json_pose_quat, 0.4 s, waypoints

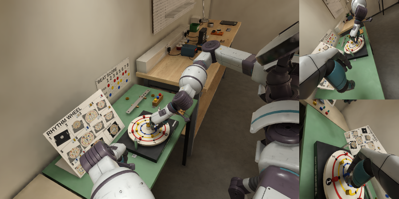R 629 -2 90, 31 -17 -93, 69 71 10, 1, tips 21 41 153, 24 71 155, 9 55 79. L 598 388 215, 1 0 -100, -42 91 0, 42, tips 22 -27 153, 34 -89 154, 9 -89 154. Base. Camera 246 748 923, 39 -70 -60, -89 -46 -4
{"right": {"position": [0.629, -0.002, 0.090], "rotation": [0.180, 0.379, 0.908, -0.019], "gripper": 0.001, "thumb": [0.021, 0.041, 0.153], "index": [0.024, 0.071, 0.155], "middle": [0.009, 0.055, 0.079]}, "left": {"position": [0.598, 0.388, 0.215], "rotation": [0.005, -0.213, 0.977, -0.001], "gripper": 0.042, "thumb": [0.022, -0.027, 0.153], "index": [0.034, -0.089, 0.154], "middle": [0.009, -0.089, 0.154]}, "base": [0.000, 0.000, 0.000]}

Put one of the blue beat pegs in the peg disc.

{"right": {"position": [0.629, -0.002, 0.083], "gripper": 0.000, "thumb": [0.022, 0.050, 0.150], "index": [0.025, 0.063, 0.152]}, "left": {"position": [0.597, 0.388, 0.215], "rotation": [0.006, -0.212, 0.977, 0.000], "thumb": [0.022, -0.026, 0.153], "middle": [0.009, -0.090, 0.154]}}
